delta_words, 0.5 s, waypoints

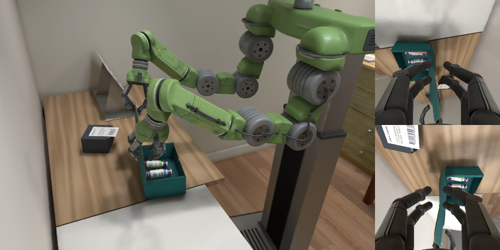R -191 540 1061, -12 91 -41, 97 19 15, 21, tips 18 -19 147, 18 19 146, -18 19 147, -18 -19 146. L -120 541 764, -29 91 31, -93 -19 -30, 22, tips 18 19 147, 18 -19 147, -18 -19 147, -18 19 147. Base. Camera 773, 1 50 87, 100 -2 0

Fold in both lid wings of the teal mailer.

R right 1 down 33 near 6 tipaway 0 close 3t500502500i500499500m500498500r500501500 L left 2 down 31 away 7 close 3t500498500i500503500m500502500r500497500 B500500500
